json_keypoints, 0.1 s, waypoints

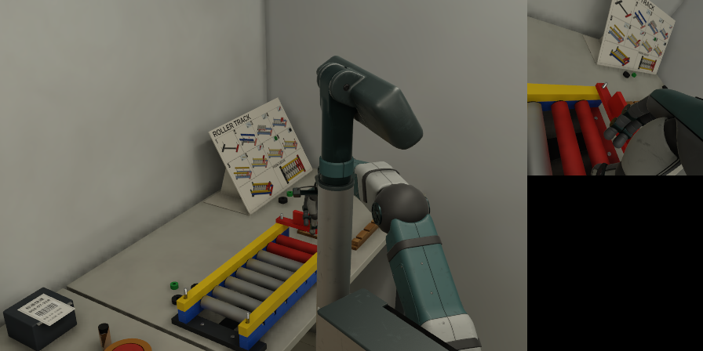R 311 676 153, -9 4 -100, 49 87 0, 30, tips 15 24 124, 24 69 125, 7 69 125. Base. Camera -617 -440 955, 52 75 -41, 81 -58 -2
{"arm": {"points": [321.7, 670.4, 272.9, 299.0, 654.0, 153.5, 323.7, 697.7, 153.3], "thumb": [15.1, 24.2, 124.3], "index": [23.6, 69.3, 125.4], "middle": [6.7, 69.4, 125.2]}, "base": [0.0, 0.0, 0.000]}

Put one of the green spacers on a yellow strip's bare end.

{"arm": {"points": [323.0, 670.6, 272.0, 299.2, 654.6, 152.8, 324.5, 698.0, 152.5], "thumb": [15.1, 24.3, 124.3], "middle": [6.6, 69.1, 125.4]}, "base": [43.8, 1.8, 0.091]}
